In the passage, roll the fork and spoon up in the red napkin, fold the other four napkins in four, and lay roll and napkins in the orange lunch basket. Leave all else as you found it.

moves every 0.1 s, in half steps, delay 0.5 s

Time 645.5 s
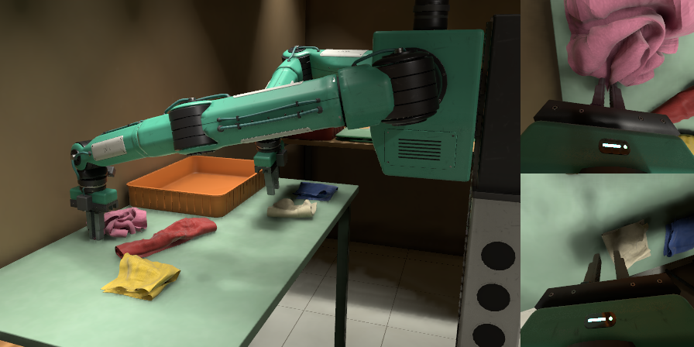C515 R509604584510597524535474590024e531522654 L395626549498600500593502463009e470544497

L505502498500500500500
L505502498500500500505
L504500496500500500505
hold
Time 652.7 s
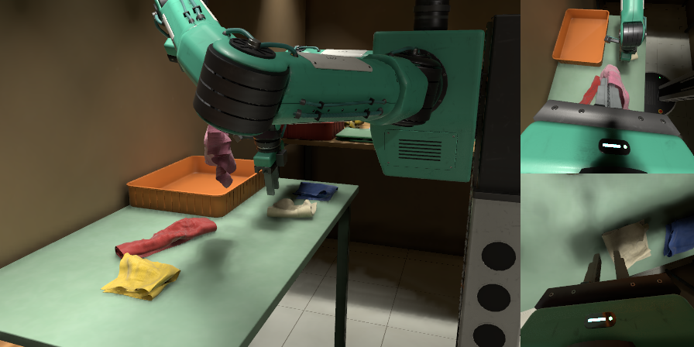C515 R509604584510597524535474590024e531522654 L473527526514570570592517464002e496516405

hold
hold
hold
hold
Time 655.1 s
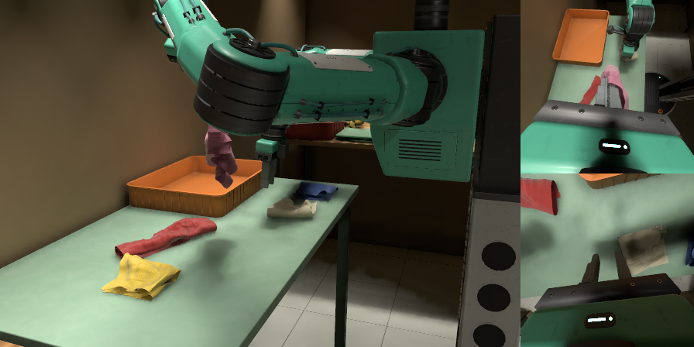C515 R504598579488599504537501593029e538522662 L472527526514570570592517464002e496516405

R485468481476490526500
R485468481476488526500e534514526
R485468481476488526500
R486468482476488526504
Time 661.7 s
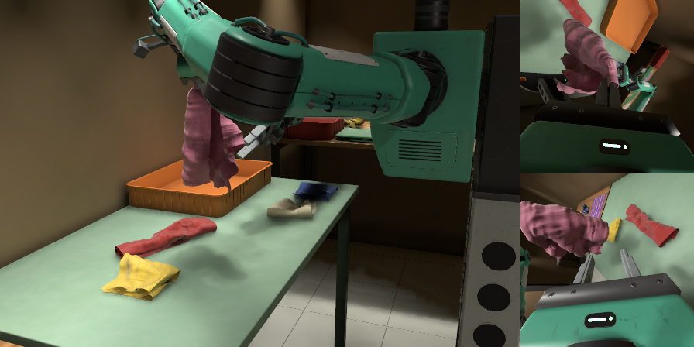C515 R489570561442541430472571565050e565540681 L473530521517573567497433574002e500513402

L504500497495478479500
L504498497495478479500
L503498499494480481500
L503500499494480481500
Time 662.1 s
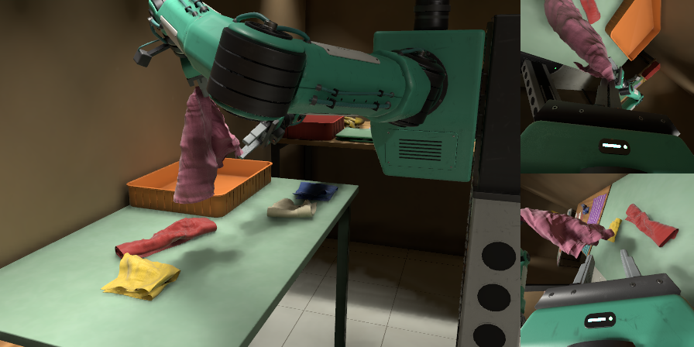C515 R489570561442541430472571565050e565540681 L473531520517573566472439574002e501512402

L503500499495480482500
L503500499495482484500
L504500497496484485500
L504498497496484485500
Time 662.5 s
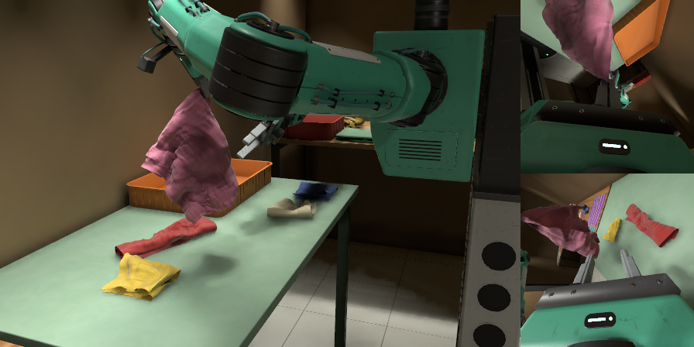C515 R489570561442541430472571565050e565540681 L473531519518573566451448570002e501512401

L503498499495484487500
L503498499495484487500
L503500499496486489500
L503500499496488489500
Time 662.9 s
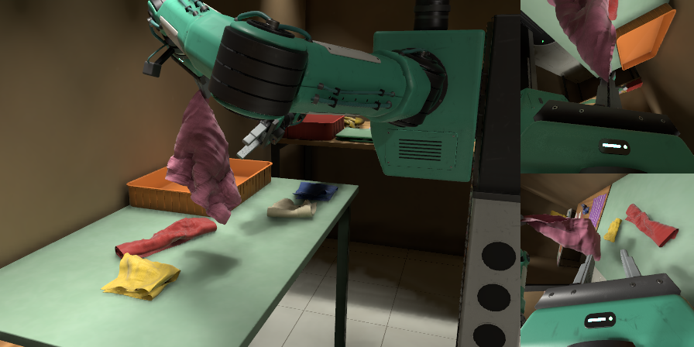C515 R489570561442541430472571565050e565540681 L473531519518574565435459564002e501511401

L503498499498490490500
L503498499497492492500
hold
hold
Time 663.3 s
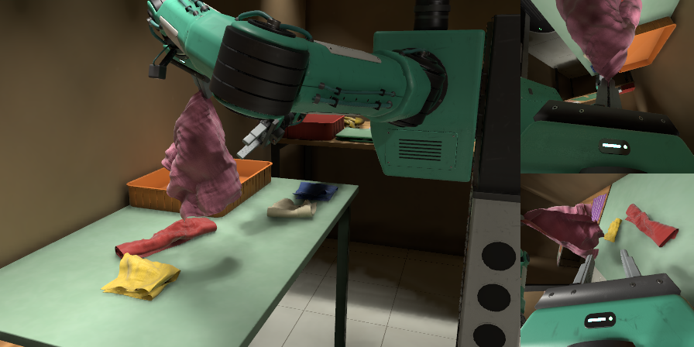C515 R489570561442541430472571565050e565540681 L473531518518574565424468557002e502511401

hold
hold
hold
hold
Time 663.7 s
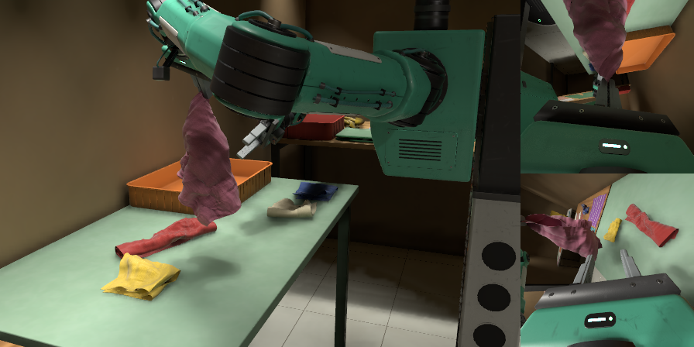C515 R489570561442541430472571565050e565540681 L473532518519574565419474552002e502511401

hold
hold
hold
hold
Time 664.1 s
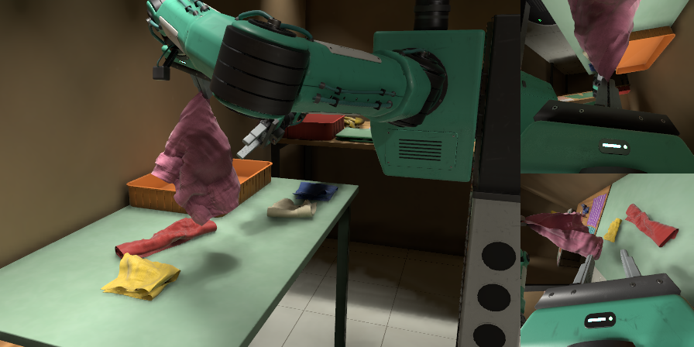C515 R489570561442541430472571565050e565540681 L473532518518574565419474552002e502511401

hold
hold
hold
hold
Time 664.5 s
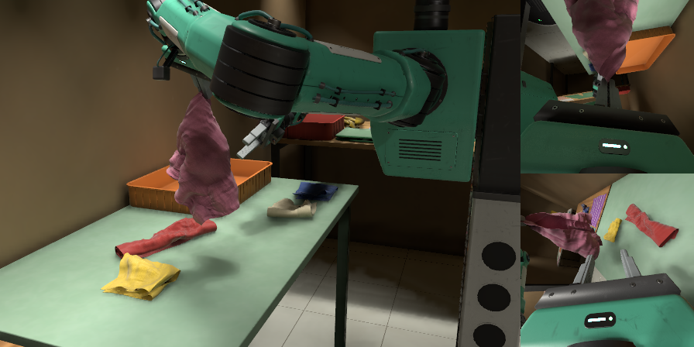C515 R489570561442541430472571565050e565540681 L473532518518574565419474552002e502511401

hold
hold
hold
hold
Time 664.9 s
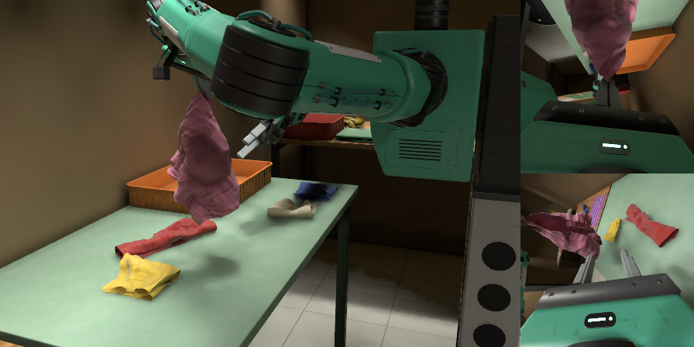C515 R489570561442541430472571565050e565540681 L473532518518574565419474552002e502511401

hold
hold
hold
hold
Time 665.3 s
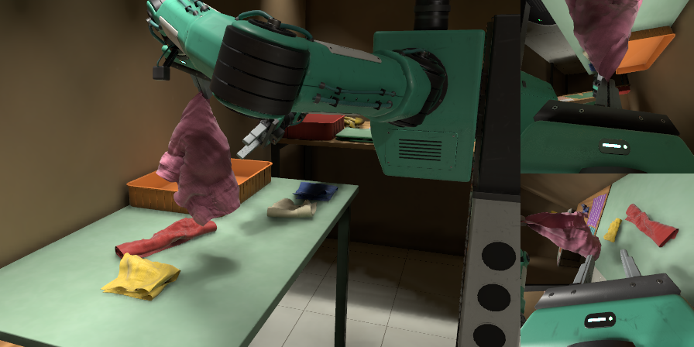C515 R489570561442541430472571565050e565540681 L473532518518574565419474552002e502511401

hold
hold
hold
hold
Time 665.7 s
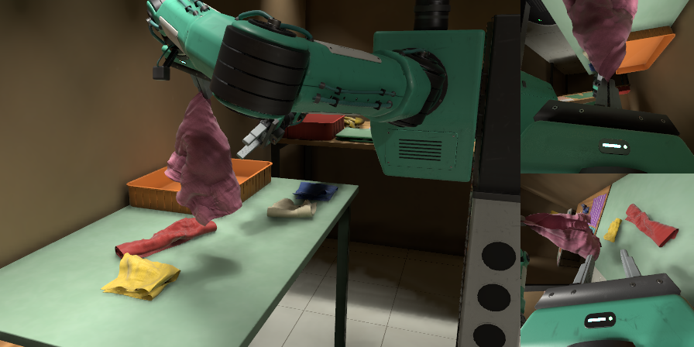C515 R489570561442541430472571565050e565540681 L473532518518574565419474552002e502511401

hold
hold
hold
hold
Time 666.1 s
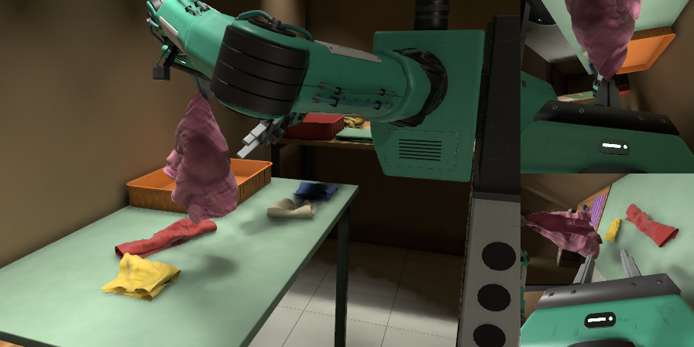C515 R489570561442541430472571565050e565540681 L473532518518574565419474552002e502511401

hold
hold
hold
hold
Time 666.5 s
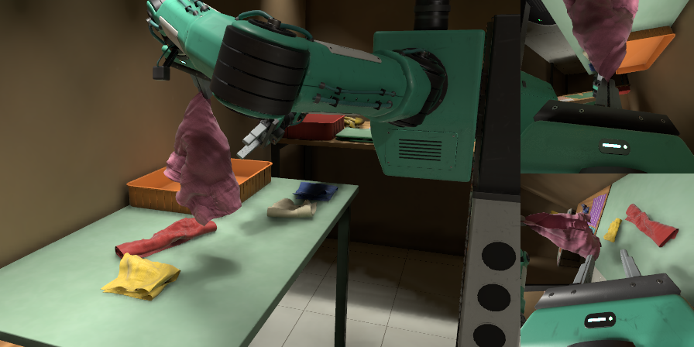C515 R489570561442541430472571565050e565540681 L473532518518574565419474552002e502511401

hold
hold
hold
hold
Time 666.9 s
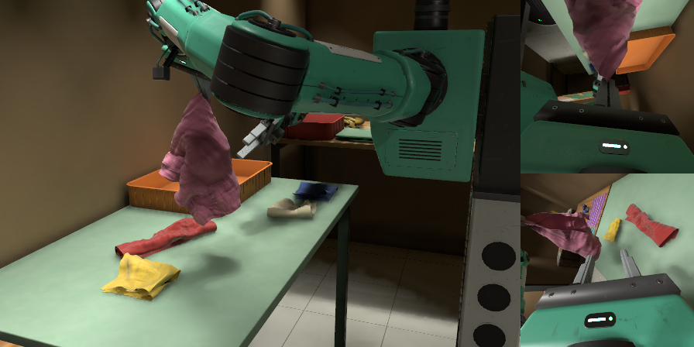C515 R489570561442541430472571565050e565540681 L473532518518574565419474552002e502511401

hold
hold
hold
hold
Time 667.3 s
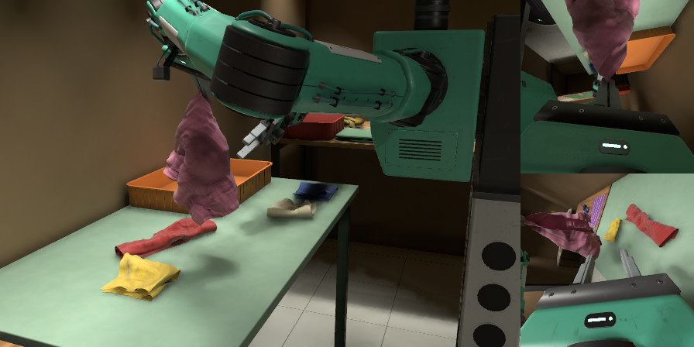C515 R489570561442541430472571565050e565540681 L473532518518574565419474552002e502511401

hold
hold
hold
R511502523505504494500 L508508529497500501500e483484516
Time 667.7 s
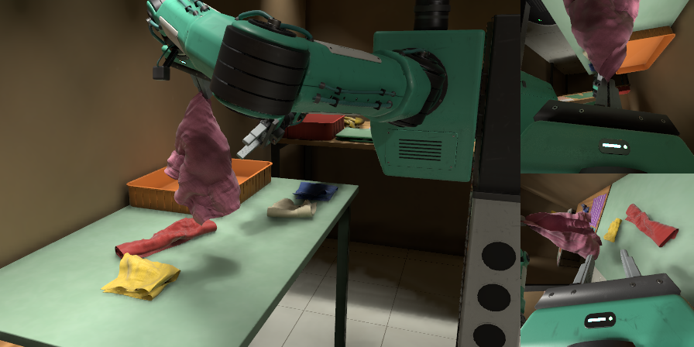C515 R489570561442541430472571565050e565540681 L473532518518574565419474552002e502511401

R516506548509510487500 L513518555496502504500
R519508570512512481500e535434524 L517524580494502508500
R523510576513512478500e538424523 L517528588492504507500
R525508579517512475500 L518530589492504507500
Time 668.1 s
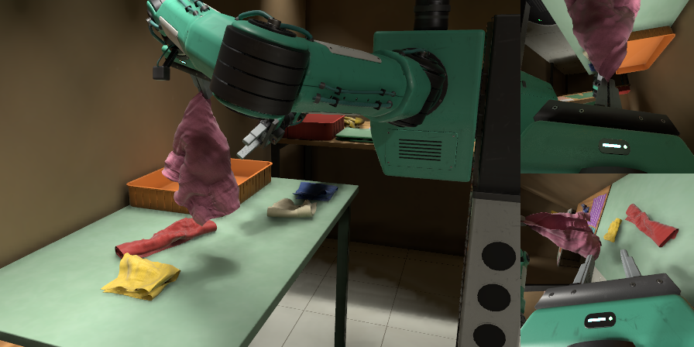C515 R489570561442541430472571565050e565540681 L473532518518574565419474552002e502511401

R525510579519512476500 L518532585494504508500
R525510575520512474500 L517536573494504508500
R526512569520512474500 L514538558495502506500
R523512558521512475500 L510542534
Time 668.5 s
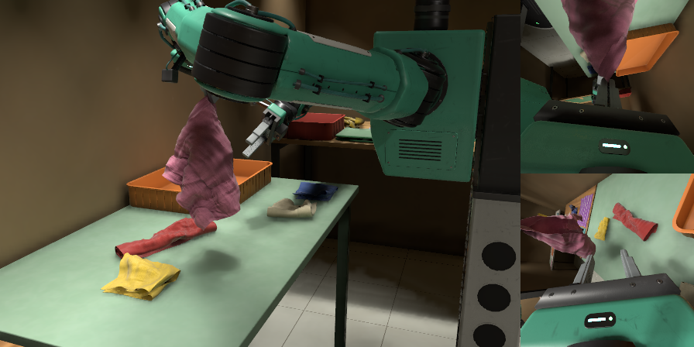C515 R492572572442552437484569571050e570532684 L475536531517577562421473555002e496507407

R519514547521510475500 L510546512e489508513
R516514535520510477500 L513554491e499514497
R514516527520508478500 L518562482
R511516514518506482500 L522562478499502502500
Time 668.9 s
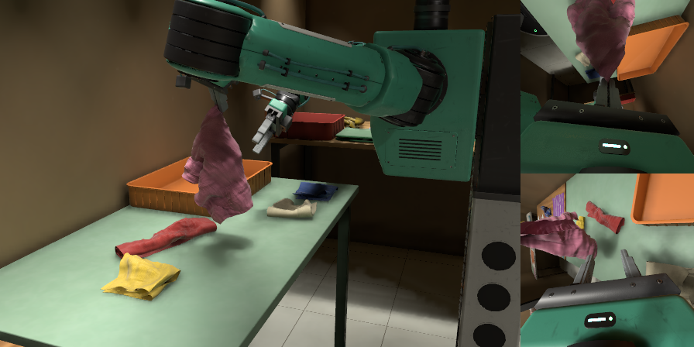C515 R497574589449569450503560580050e580519688 L478544548515581557424473559002e484502423

R506514505514504485500 L522560473
R506512496511504487500 L522560464498504504500
R506510492508504488500 L523558458497504505500
R505510489507502490500 L524558452495506506500
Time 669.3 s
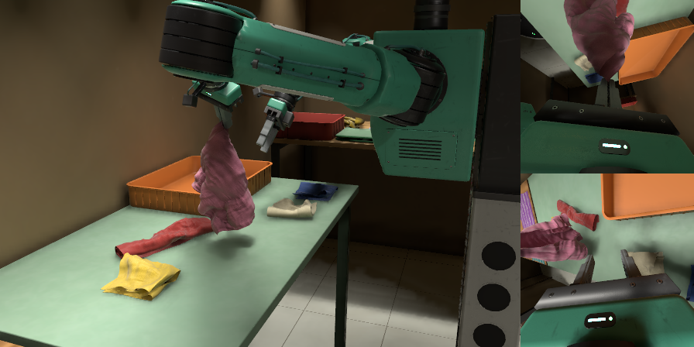C515 R501578599459584465520546587050e582513688 L481555550514581556424472559002e482503427

R505510489507502490500 L524558447495508506500e522520464
R506510487507502490500 L523558444495508506500e525518468
R505510485504500491500 L523558444494508508500
R503510484504500491500 L522556446494510508500
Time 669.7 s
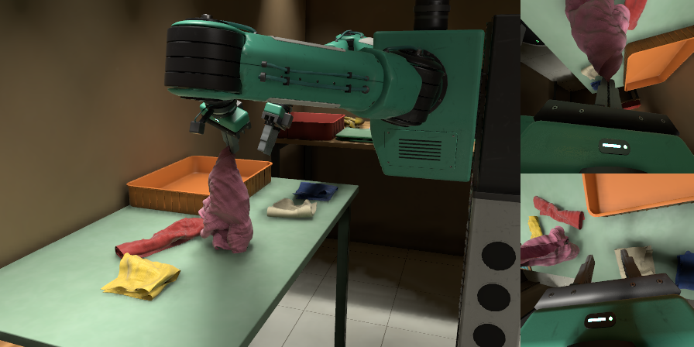C515 R502581600467591473526536590050e576510686 L485567544514582556425471560002e483509422

R504508482504502491500 L521554448494510508500
R503508479504502493500 L521556448491508509500
R502508474504500493500e461490474 L520556445491508509500
R497508470504500493500 L520554445489510508500
